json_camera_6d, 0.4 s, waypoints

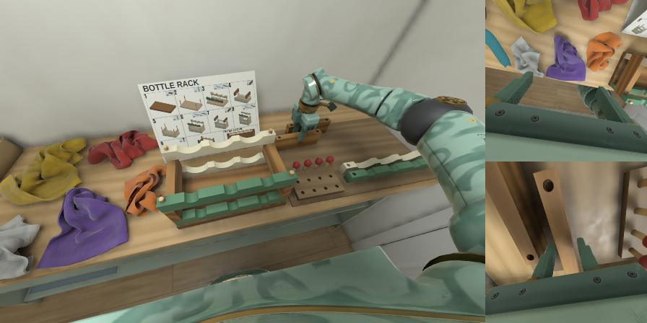R 230 -113 671, 1 61 79, 23 77 -60, 38. L -524 -62 269, 0 60 80, 98 -16 12, 110. Base. Camera 547, 0 -61 -80
{"right": {"position": [0.230, -0.113, 0.671], "rotation": [0.974, -0.182, 0.134, 0.226, 0.769, -0.597], "gripper": 0.038}, "left": {"position": [-0.524, -0.062, 0.269], "rotation": [-0.197, -0.781, 0.592, 0.980, -0.156, 0.120], "gripper": 0.110}, "base": [0.000, 0.000, 0.000]}

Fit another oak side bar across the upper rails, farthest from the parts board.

{"right": {"position": [0.230, -0.102, 0.685], "rotation": [0.974, -0.183, 0.135, 0.228, 0.771, -0.595], "gripper": 0.038}, "left": {"position": [-0.524, -0.063, 0.269], "rotation": [-0.197, -0.780, 0.594, 0.980, -0.157, 0.120], "gripper": 0.110}, "base": [0.000, 0.000, 0.000]}
